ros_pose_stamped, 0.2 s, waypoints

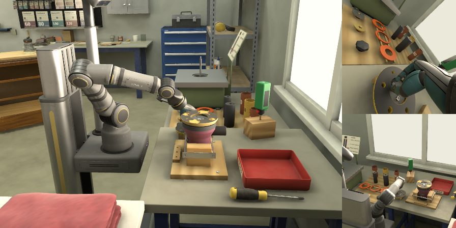R 382 -26 38, 3 2 -100, 81 58 4, 5, tips 13 26 104, 13 51 105, 5 37 61. Base. Camera 397 -1211 521, -7 94 -34, 100 7 -2
pose: {position: {x: 0.3816, y: -0.0259, z: 0.0376}, orientation: {x: 0.456, y: 0.890, z: 0.017, w: 0.007}}
gripper: {position: 0.0051}
thumb: {thumb_x: 0.0125, thumb_y: 0.0263, thumb_z: 0.1041}
index: {index_x: 0.0130, index_y: 0.0511, index_z: 0.1051}
middle: {middle_x: 0.0054, middle_y: 0.0369, middle_z: 0.0611}
base: {forward: 0.0000, left: 0.0000, turn_left: 0.000}

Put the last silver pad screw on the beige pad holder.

pose: {position: {x: 0.3816, y: -0.0258, z: 0.0369}, orientation: {x: 0.455, y: 0.890, z: 0.017, w: 0.007}}
gripper: {position: 0.0102}
thumb: {thumb_x: 0.0125, thumb_y: 0.0223, thumb_z: 0.1041}
index: {index_x: 0.0122, index_y: 0.0537, index_z: 0.1051}
middle: {middle_x: 0.0054, middle_y: 0.0369, middle_z: 0.0621}
